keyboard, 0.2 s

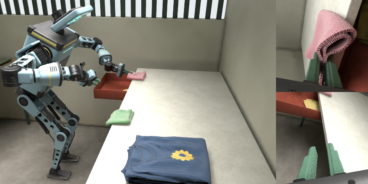R -253 561 1387, 47 54 70, 81 -58 -9, 20. L -56 710 1953, 95 27 -15, -27 96 5, 10. Base. Camera 1540, 0 41 91, 100 0 0

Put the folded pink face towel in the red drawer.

L> d3 f1 w26 x10
